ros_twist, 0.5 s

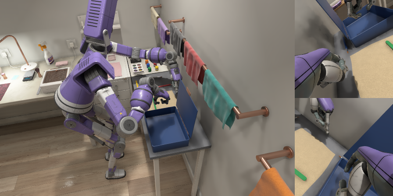R 424 -163 842, -9 -1 -100, 99 10 -9, 11, tips 18 28 106, 17 65 107, 6 44 74, -10 40 66. L 568 36 807, -1 0 -100, -18 98 0, 0, tips 33 -78 95, 28 -106 124, 5 -40 64, -10 -38 59. Base. Camera 232 -1137 1757, 8 75 -65, 99 -16 -6

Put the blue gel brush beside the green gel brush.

right_twist: {linear: {x: 0.000, y: 0.000, z: 0.000}, angular: {x: 0.00, y: 0.00, z: 0.00}}
right_gripper: {position: 0.011}
right_thumb: {thumb_x: 0.000, thumb_y: 0.000, thumb_z: 0.000}
right_index: {index_x: 0.000, index_y: 0.000, index_z: 0.000}
right_middle: {middle_x: 0.000, middle_y: 0.000, middle_z: 0.000}
right_ring: {ring_x: 0.000, ring_y: 0.000, ring_z: 0.000}
left_twist: {linear: {x: 0.006, y: -0.123, z: -0.042}, angular: {x: 0.00, y: -0.01, z: -0.01}}
left_gripper: {position: 0.000}
left_thumb: {thumb_x: 0.000, thumb_y: 0.000, thumb_z: 0.000}
left_index: {index_x: 0.000, index_y: 0.000, index_z: 0.000}
left_middle: {middle_x: 0.000, middle_y: 0.000, middle_z: 0.000}
left_ring: {ring_x: 0.000, ring_y: 0.000, ring_z: 0.000}
cmd_vel: {linear: {x: 0.000, y: 0.000}, angular: {z: 0.000}}
